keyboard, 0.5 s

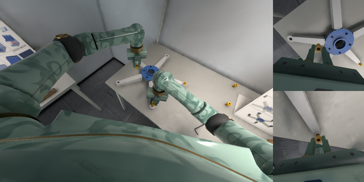R 109 547 199, -4 98 -18, 98 0 -21, 23. L 1 466 439, 1 100 0, 99 -1 15, 23. Base. Camera 617, 0 89 46, 100 0 0

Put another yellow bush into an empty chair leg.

R> a1 f5 x23 L> x23
